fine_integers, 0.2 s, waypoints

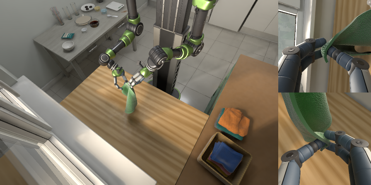R 447 -68 977, 52 62 -58, 81 -57 11, 0, tips 0 -6 143, 12 8 145, -12 7 145. L 470 56 1139, 76 -42 -50, -55 0 -84, 0, tips 0 7 143, 12 -6 145, -12 -6 145. Base. Camera 820 407 1833, -40 -35 -85, -57 82 -7
44716,-6807,97680,-22174,-12253,-12116,0,0,-568,14276,1151,750,14505,-1152,679,14468,47019,5646,113900,-14985,19089,-12891,0,0,706,14260,1152,-568,14524,-1151,-568,14472,0,0,0

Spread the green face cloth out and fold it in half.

45002,-7971,99117,-22646,-11809,-12366,0,0,958,13478,1152,-549,13921,-1152,-539,13907,47002,5787,114334,-17209,17739,-13465,0,0,-770,13485,1152,810,13847,-1151,686,13870,3,4,1
